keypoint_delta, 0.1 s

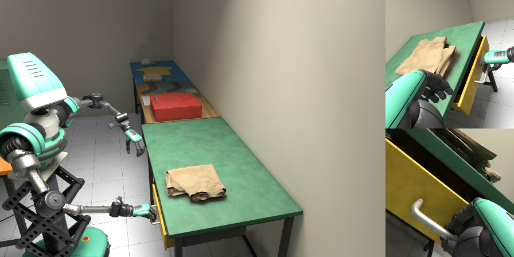R -209 1159 1285, 49 86 16, 82 -52 25, 0, tips 14 41 123, 22 47 123, 5 47 122, -12 51 120, -28 51 109. L -338 900 1536, -2 98 -19, -85 8 53, 60, tips 15 -9 125, 21 -84 125, 4 -84 125, -13 -85 122, -28 -86 109. Base. Camera 1841, 0 43 90, 100 -1 0

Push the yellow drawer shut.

R515494502501499499501499499t504531484i497487493m500498499r500500500l501497499 L500500500504499498496500503t500500500i500500500m500500500r500500500l501500500 B500500500
